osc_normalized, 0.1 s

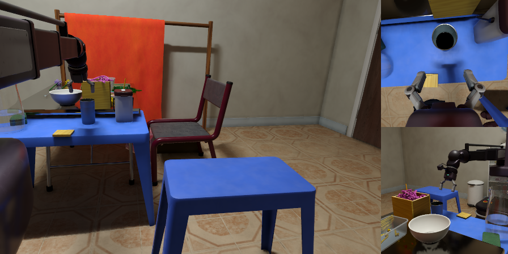R 81 950 157, 1 44 -90, 100 -2 0, 70. Camera 254 -169 347, 24 93 -29, 97 -24 5

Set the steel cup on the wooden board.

[0.003, -0.005, -0.028, 0.000, 0.000, 0.000, -1.00]
